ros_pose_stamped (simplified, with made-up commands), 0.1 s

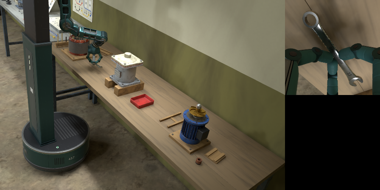R 287 -47 52, 3 -2 -100, 49 -87 3, 8, tips 0 -8 137, 18 10 137, -7 4 137. Base. Camera -741 -1737 986, 59 63 -51, 78 -62 13
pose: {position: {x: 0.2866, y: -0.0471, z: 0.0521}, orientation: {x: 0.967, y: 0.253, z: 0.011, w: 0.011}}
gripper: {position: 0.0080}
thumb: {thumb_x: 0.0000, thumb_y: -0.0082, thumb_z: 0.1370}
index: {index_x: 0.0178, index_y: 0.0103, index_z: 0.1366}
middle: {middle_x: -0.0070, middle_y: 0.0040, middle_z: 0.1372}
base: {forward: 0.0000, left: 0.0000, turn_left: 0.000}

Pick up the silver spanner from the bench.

pose: {position: {x: 0.3202, y: -0.0633, z: 0.0790}, orientation: {x: 0.975, y: 0.215, z: 0.035, w: 0.036}}
gripper: {position: 0.0000}
thumb: {thumb_x: 0.0000, thumb_y: -0.0041, thumb_z: 0.1344}
index: {index_x: 0.0129, index_y: 0.0079, index_z: 0.1342}
middle: {middle_x: -0.0010, middle_y: 0.0011, middle_z: 0.1328}
